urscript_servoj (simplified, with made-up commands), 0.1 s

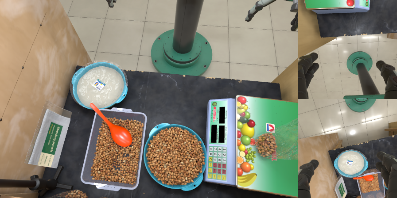R joints 13 8 1 17 -1 30 -94, 581 -345 355, 1 0 -100, 17 99 0, 119, tips 0 -69 146, 12 67 147, -12 67 147. L joints 0 7 1 19 -2 28 84, 590 230 319, 0 0 -100, -10 -100 0, 119, tips 0 69 146, 12 -67 147, -12 -67 147. Camera 1116 -62 832, -38 -10 -92, -14 99 -4
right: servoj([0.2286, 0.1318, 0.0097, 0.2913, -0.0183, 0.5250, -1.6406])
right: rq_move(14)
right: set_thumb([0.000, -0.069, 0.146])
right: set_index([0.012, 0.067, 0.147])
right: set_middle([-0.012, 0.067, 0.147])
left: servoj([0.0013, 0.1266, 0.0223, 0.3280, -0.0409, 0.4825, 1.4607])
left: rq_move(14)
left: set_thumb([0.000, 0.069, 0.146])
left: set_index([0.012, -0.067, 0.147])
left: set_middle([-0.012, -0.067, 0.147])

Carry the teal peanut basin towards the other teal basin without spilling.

right: servoj([0.2295, 0.1488, -0.0239, 0.2799, 0.0497, 0.5174, -1.3689])
right: rq_move(48)
right: set_thumb([0.000, -0.060, 0.145])
right: set_index([0.012, 0.057, 0.146])
right: set_middle([-0.012, 0.057, 0.146])
left: servoj([-0.0135, 0.1411, 0.0001, 0.3134, -0.0070, 0.4815, 1.5401])
left: rq_move(52)
left: set_thumb([0.000, 0.059, 0.146])
left: set_index([0.012, -0.056, 0.147])
left: set_middle([-0.012, -0.056, 0.147])
